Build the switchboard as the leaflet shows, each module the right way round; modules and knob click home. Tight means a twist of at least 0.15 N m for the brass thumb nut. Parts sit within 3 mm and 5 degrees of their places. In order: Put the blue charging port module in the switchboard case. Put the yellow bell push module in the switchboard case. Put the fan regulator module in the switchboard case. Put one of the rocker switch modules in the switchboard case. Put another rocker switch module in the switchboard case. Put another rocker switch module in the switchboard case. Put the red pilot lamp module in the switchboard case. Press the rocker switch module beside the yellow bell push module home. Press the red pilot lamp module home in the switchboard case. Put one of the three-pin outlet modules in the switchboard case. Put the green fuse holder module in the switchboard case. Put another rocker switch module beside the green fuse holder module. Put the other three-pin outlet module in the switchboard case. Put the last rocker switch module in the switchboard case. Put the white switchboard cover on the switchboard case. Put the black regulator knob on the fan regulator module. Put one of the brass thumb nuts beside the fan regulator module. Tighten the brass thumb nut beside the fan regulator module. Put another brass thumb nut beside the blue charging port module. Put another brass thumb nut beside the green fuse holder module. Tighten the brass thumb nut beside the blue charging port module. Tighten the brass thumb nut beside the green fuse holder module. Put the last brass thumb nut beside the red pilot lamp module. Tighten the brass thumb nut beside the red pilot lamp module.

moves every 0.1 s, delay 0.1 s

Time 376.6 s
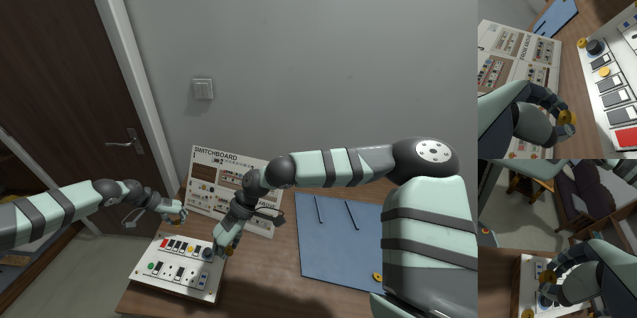C536 R489613301500600499432499427017t513525604i520554605m504554606r491536547e567541307 L441632334500600500404500473017t512476604i520446605m505447605r491464547e398554268

R488511485500459500500
R487511485500459500500
R487512486501460501500
R488514486501460501500
R489516486500462500500
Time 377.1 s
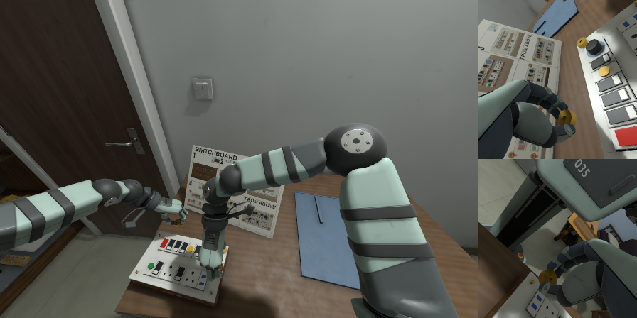C536 R483620293500600500500500400017t513525604i520554605m504554606r491536547e536535305 L441632334500600500404500473017t512476604i520446605m505447605r491464547e398554268

R490518488500466500500e446500482
R493517491500475500500
R496517494500484501500
R498522496500489501500 Lt501484495i498509498m500506498
R499527497500491500500
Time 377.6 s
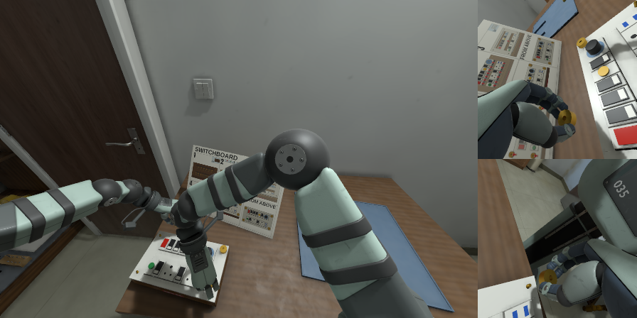C536 R478629289500600500546500411017t513525604i520554605m504554606r491536547e517537298 L442632334500600500404500473017t512476604i520446605m505447605r491464547e398554268

R500519498501495500500
hold
hold
hold
Rt499515495
